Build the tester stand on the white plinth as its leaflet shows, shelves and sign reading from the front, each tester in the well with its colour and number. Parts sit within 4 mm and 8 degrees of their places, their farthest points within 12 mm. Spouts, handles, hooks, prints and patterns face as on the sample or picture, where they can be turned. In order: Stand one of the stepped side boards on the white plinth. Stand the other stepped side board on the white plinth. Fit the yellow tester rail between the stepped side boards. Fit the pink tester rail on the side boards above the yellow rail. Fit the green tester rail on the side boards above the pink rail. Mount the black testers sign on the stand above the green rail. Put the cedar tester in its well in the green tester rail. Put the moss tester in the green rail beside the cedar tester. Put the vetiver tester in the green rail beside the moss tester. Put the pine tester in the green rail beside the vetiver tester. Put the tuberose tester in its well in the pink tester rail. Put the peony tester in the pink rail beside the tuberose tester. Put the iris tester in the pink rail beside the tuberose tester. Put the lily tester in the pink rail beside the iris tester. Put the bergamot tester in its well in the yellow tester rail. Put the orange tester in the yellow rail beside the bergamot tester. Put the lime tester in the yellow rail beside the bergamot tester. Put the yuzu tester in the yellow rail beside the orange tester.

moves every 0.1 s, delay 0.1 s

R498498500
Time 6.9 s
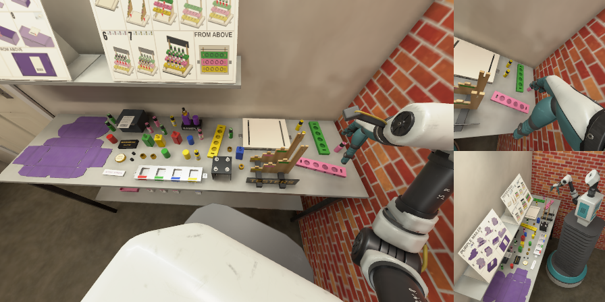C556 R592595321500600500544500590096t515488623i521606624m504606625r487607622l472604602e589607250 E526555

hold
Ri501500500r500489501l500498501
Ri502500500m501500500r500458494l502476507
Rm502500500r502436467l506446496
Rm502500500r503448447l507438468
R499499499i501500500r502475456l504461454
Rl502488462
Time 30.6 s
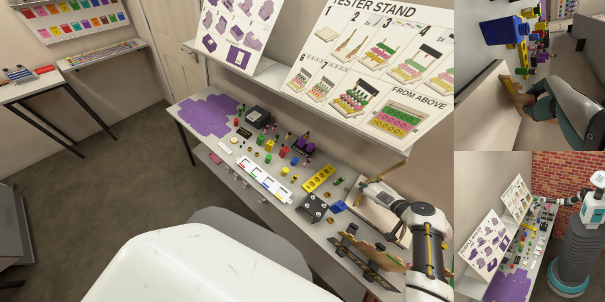C555 R654660312548571553429495571001t515538624i524554625m507554624r490543556l478541551e596610215 E526555

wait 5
Rt503511497i499495498m499495498
Rt500499500i500499500m500499500
Rt500498500i500502500m500502500
Rt500496500i500504500m500504500
Rt500492499i501511500m500510499r500499502l500499501
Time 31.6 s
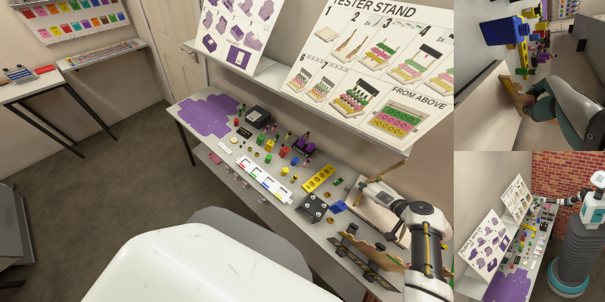C555 R654660312548571552429496571005t515536625i524555625m507556625r490543556l478541551e596610215 E526555

Rt500492499i500509500m500509500r500498506l501497503
R498498500t500494500m499506501r500499504l501498505
Rr500497504
R498493500t500500501r500499505
R499483500l500501503
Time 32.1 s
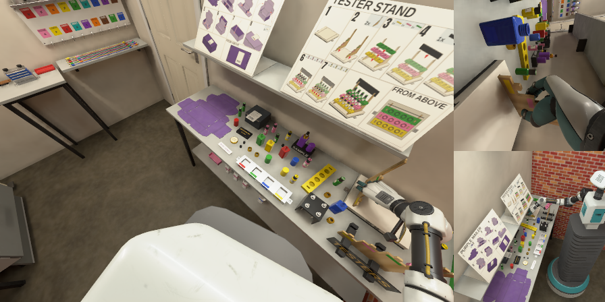C555 R654659312548571552429496571022t515528624i524565625m507565625r490540561l479539556e596610215 E526555

R497470498499502500500l500500504
R492461496497506500500r500500502l500500502
R486462491495512501500l500500501
R482471484494519501500r500500501l500500501
R480482478494525500500
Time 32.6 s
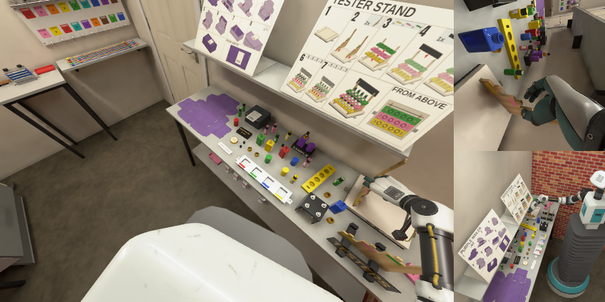C555 R651645309553574543438499578022t515529625i524565625m506565625r490540566l478539559e596609205 E526555

R480489474495529498500
R480493469495532497500
R481495465497534497500
R481496461498535496500
R481497458499536496500
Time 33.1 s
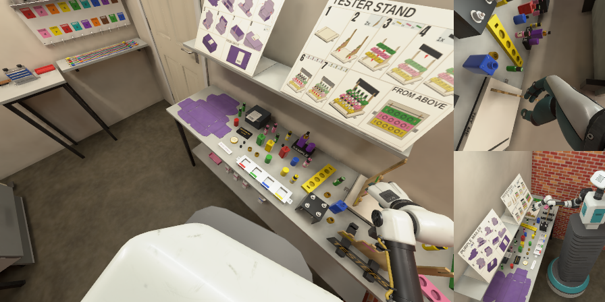C555 R643641295566574510479506598021t515529625i524565625m506565625r490540566l478539560e584616198 E526555

R481499457500537495500
R481500456500537495500
R481502456500536494500
R482504457500535494500
R485509462499532494500
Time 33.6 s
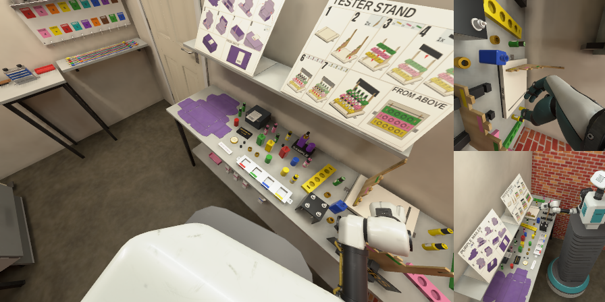C555 R634640270564569465544504590021t515529625i524565625m506565625r490540566l478539560e556627198 E526555

R489514468499527495500
R494517477499520496500
R497516488
R499512496499504499500
R499506500
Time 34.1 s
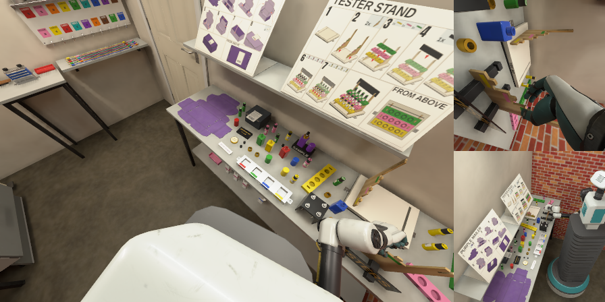C555 R629647257553565445572500569021t515529625i524565625m506565625r490540566l478539560e549628199 E526555

hold
R499499502
hold
hold
hold
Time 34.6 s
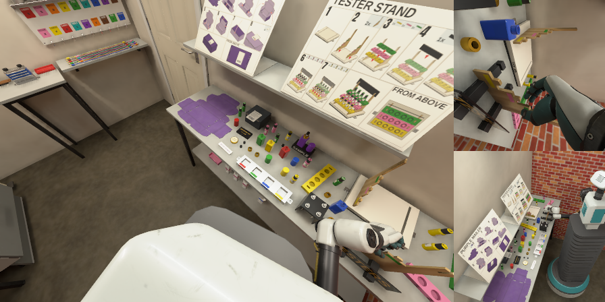C555 R629648257553564445572500569021t515529625i524565625m506565625r490540566l478539560e548628199 E526555

hold
hold
R500499502
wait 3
R499507501
R499515501
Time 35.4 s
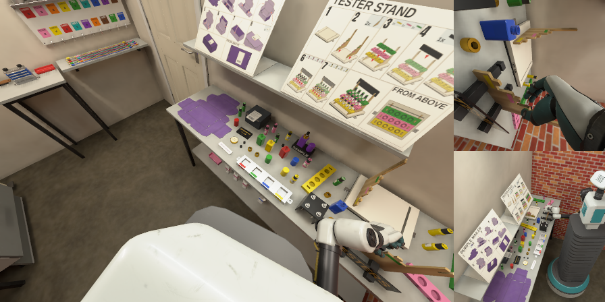C555 R630648257553564445572500569021t515529625i524565625m506565625r490540566l478539560e549628199 E526555

R500520500
R500520501500499500500
R500517501
R499513501
R499507501
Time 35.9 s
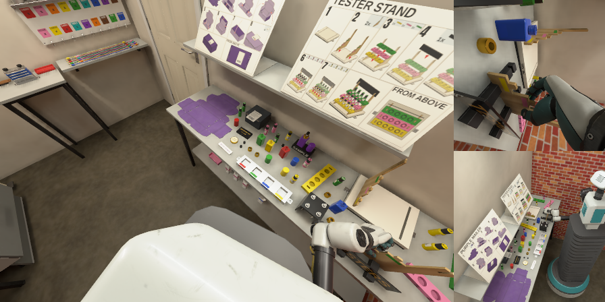C555 R630658257553564445572500569021t515529625i524565625m506565625r490540566l478539560e547628199 E526555

R499502501
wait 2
Rt500506500i500497501m500495500
hold
Rt500506500i500496500m500494500
Rt500506500i500493500m500494500
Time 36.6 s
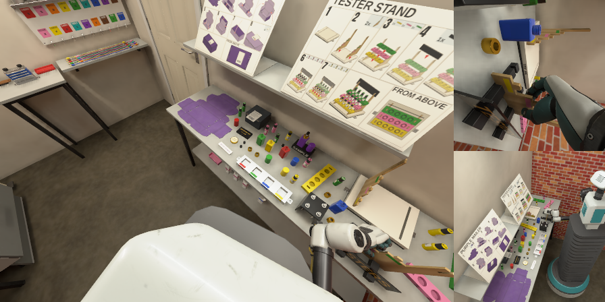C555 R630659257553564445572500570013t515533625i524563626m506561626r490540566l478539560e547628199 E526555

Rt500505500m500494500
Rt500506500i500494500m500494500
Rt500502500i500493500
Rt500505498i500497499m500497498
Rt501511496i499495498m499495497r500500498l501500498
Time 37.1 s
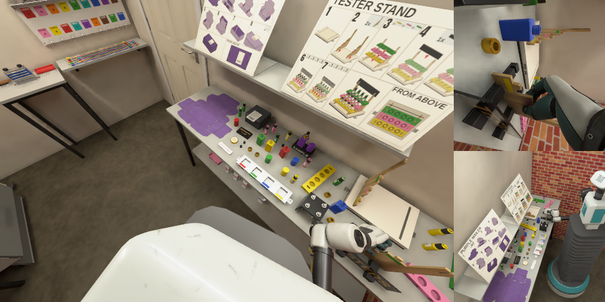C555 R630659257553564445572500570003t515537626i524556626m507555626r490540566l478539560e547628199 E526555

Rt502518493i498494496m499493496r500500497
Rt502519493i498492497m499492496l501500497
Ri498492497r500500497
Ri498492497m500491496r500500497l501500497
Rr500500497
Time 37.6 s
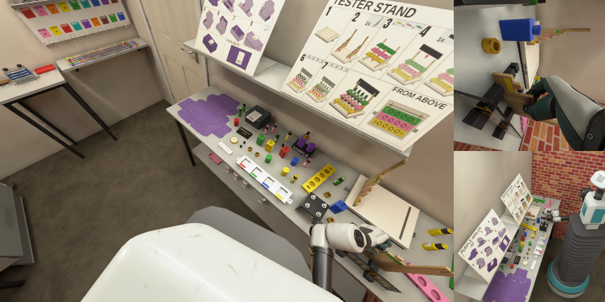C555 R630659257553564445572500570001t515539624i524555626m506555626r490540562l479539556e547628199 E526555

hold
R499497501r500500497l500500498
R499489501
R501480502500499500500
R509472507499493501500r500501498l500501498
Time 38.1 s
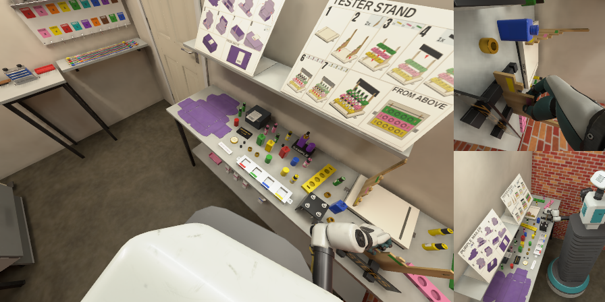C555 R630656257553565445572500570001t515539625i524555626m507555626r491540558l479539553e547628199 E526555

R519469514498485503500
R531476522497477504500
R539486527496471505500r499501499l500501499
R543493529496468505500
R544495530496467506500
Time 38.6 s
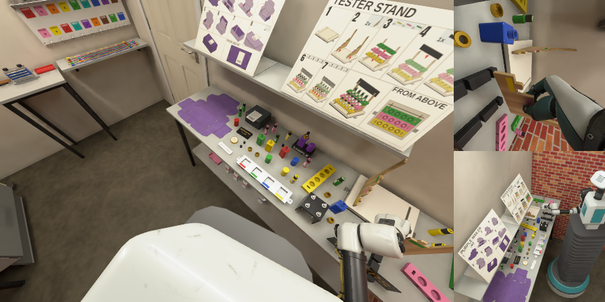C555 R644647266565566462544507589001t515539624i524555626m507555626r490541557l479541551e564623194 E526555

R544497528496467506500r500502499
R542497526497467506500
R539496521498469506500
R536494516500472505500
R533494511501475504500
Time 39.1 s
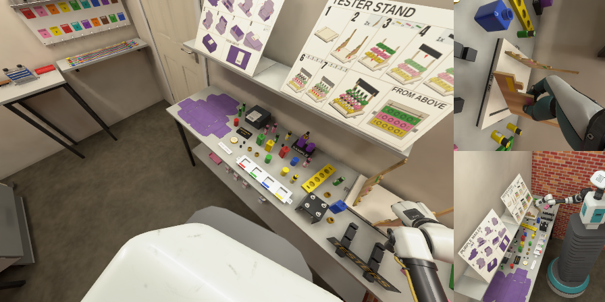C555 R666646281569572499485515598001t515539624i524555626m507555626r490543556l478541551e597602190 E526555

R529494508502477503500
R525494505503479502500
R523494502505480500500
R520495499506481500500
R517495497507482499500
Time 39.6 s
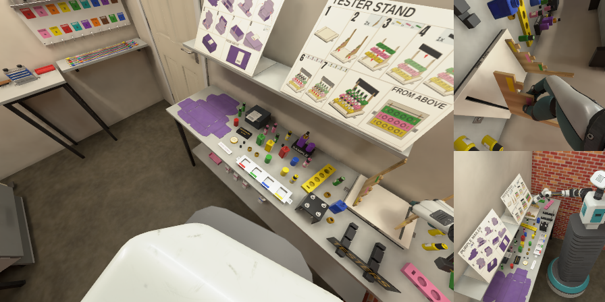C555 R678644284564573525455510589001t515539624i524555626m507555626r490543556l478541551e606593193 E526555

R513495495508483499500
R511498493509484498500
R508501493509486498500
R504506494508489498500
R501509496506493498500
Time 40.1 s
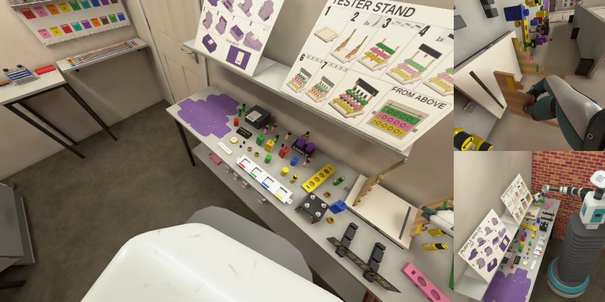C555 R685645281555565552432499573001t515539624i524555626m507555626r490543556l478541551e611588200 E526555

R499510499
R497507500500499500500
hold
hold
hold
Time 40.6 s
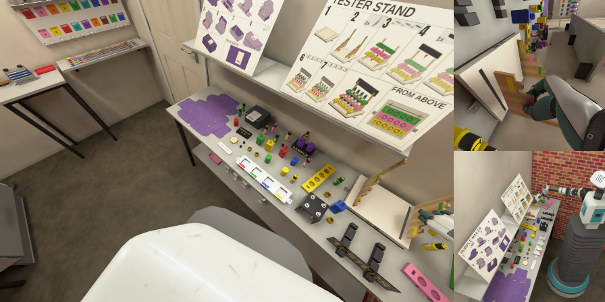C555 R685648281554564555430498571001t515539624i524555626m507555626r490543556l478541551e611590203 E526555

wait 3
R498498499
Rt503517494m498490495l500501500
R498497499
hold
hold
R498504500501500499500
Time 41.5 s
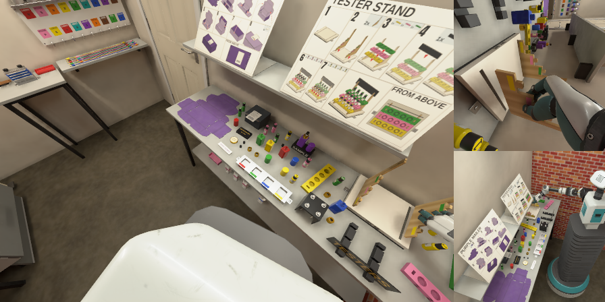C555 R685648281554564555430498571001t515539625i524555626m506554626r490543556l478542551e611589202 E526555

R498510500502499499500
R498512500502498499500
R499509500502498499500
R498506500t502517494m500492496
R498504501
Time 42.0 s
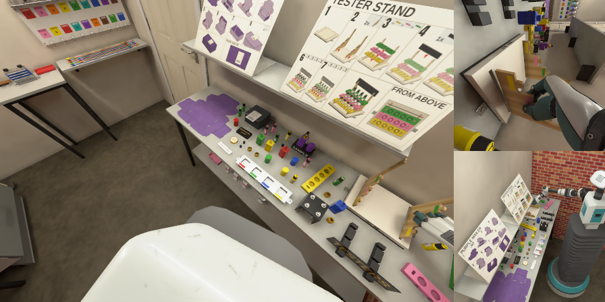C555 R685653281554561558428497570001t515539625i524555626m506554626r490543556l478542551e610592207 E526555

R499503501
R500502502
R499503501
R498506500
R498506500
